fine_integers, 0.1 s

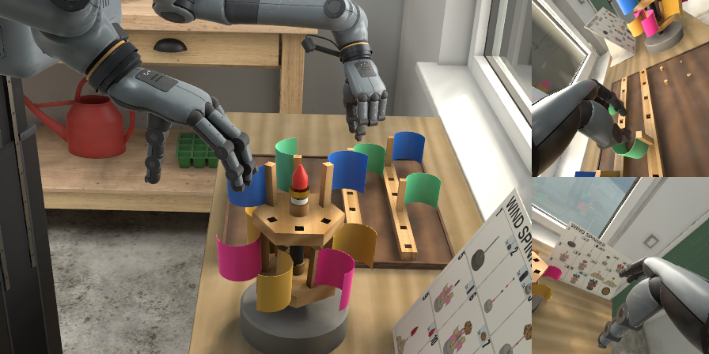R 466 -294 379, 22 1 -98, 97 6 22, 96, tips 17 -13 122, 29 106 123, 6 107 125, -18 107 121. L 482 408 142, 2 -7 -100, -68 73 -6, 12, tips 17 -27 124, 25 -66 125, 6 -44 75, -13 -40 67. Base. Camera 828 -1047 812, -31 83 -47, 93 36 2
46577,-29401,37937,20398,21716,2387,9600,1685,-1275,12192,2906,10599,12348,560,10703,12460,-1797,10682,12107,48193,40804,14153,11528,-29132,1104,1156,1679,-2685,12379,2519,-6561,12517,560,-4422,7452,-1311,-4027,6668,0,0,0

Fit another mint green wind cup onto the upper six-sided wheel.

46586,-29449,37924,20402,21715,2382,9600,1682,-1267,12195,2905,10593,12350,560,10697,12462,-1797,10676,12109,47979,41680,12639,11271,-29225,1103,1169,1721,-2719,12377,2550,-6633,12522,560,-4419,7406,-1313,-4026,6679,0,2,3
